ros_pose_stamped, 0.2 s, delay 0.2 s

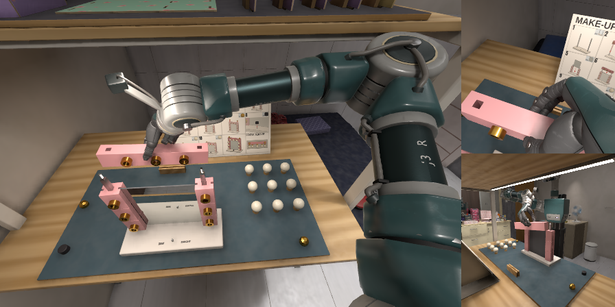R 518 69 269, -3 56 -83, 98 -15 -13, 29, tips 15 23 124, 24 66 125, 7 67 125, -10 41 57, -22 42 51. Base. Head -17 45. Camera 132 -28 593, 68 -21 -71, -29 -96 0
pose: {position: {x: 0.5175, y: 0.0693, z: 0.2690}, orientation: {x: -0.737, y: -0.610, z: -0.175, w: 0.233}}
gripper: {position: 0.0285}
thumb: {thumb_x: 0.0149, thumb_y: 0.0232, thumb_z: 0.1239}
index: {index_x: 0.0241, index_y: 0.0660, index_z: 0.1254}
middle: {middle_x: 0.0068, middle_y: 0.0673, middle_z: 0.1250}
ring: {ring_x: -0.0101, ring_y: 0.0414, ring_z: 0.0570}
little: {little_x: -0.0216, little_y: 0.0415, little_z: 0.0512}
base: {forward: 0.0000, left: 0.0000, turn_left: 0.000}
head: {pan: -0.299, tilt: 0.780}

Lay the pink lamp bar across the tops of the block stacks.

pose: {position: {x: 0.4476, y: 0.0748, z: 0.3414}, orientation: {x: -0.768, y: -0.592, z: -0.127, w: 0.206}}
gripper: {position: 0.0136}
thumb: {thumb_x: 0.0182, thumb_y: 0.0534, thumb_z: 0.1138}
index: {index_x: 0.0216, index_y: 0.0495, index_z: 0.1202}
middle: {middle_x: 0.0058, middle_y: 0.0525, middle_z: 0.1189}
ring: {ring_x: -0.0105, ring_y: 0.0417, ring_z: 0.0568}
little: {little_x: -0.0213, little_y: 0.0417, little_z: 0.0506}
